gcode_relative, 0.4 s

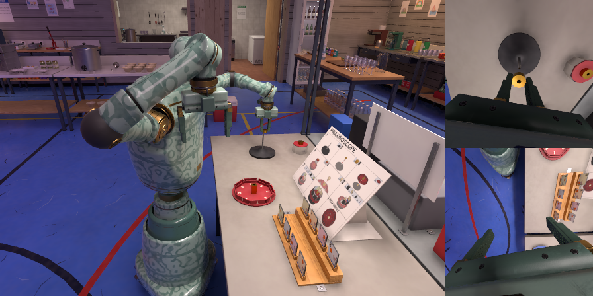R 323 -374 420, 2 0 -100, 85 53 1, 110. L 400 374 153, 0 -1 -100, 94 34 0, 27. Base. Camera 550 -1024 715, -24 87 -44, 96 27 0

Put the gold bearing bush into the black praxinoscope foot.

T2 G91 G1 X-3.9 Y6.2 Z-1.2 A0.0 B0.0 C0.0 S0.0
